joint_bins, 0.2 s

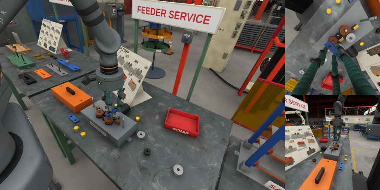R joints -73 82 33 120 -7 30 -24, 428 100 956, 1 0 -100, -12 99 0, 35. Torso joints 847. Base. Camera 178 -286 1385, 60 53 -60, 70 -71 7

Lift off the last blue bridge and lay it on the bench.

142 136 115 134 126 137 104 48 128 128 128 128
